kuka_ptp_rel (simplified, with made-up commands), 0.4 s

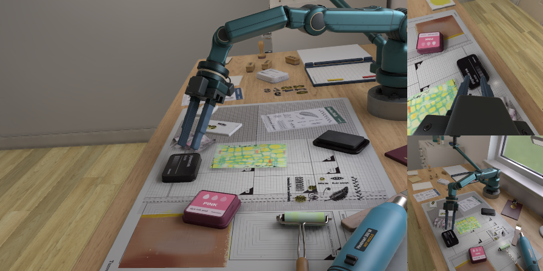R joints 7 73 25 30 53 -50, 534 -4 51, 54 34 -77, 53 -85 0, 25. Camera 712 775 412, -24 -88 -40, -94 31 -12

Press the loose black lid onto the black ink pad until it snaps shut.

PTP_REL {A1 0.12, A2 0.28, A3 0.71, A4 0.77, A5 -0.76, A6 -1.29}
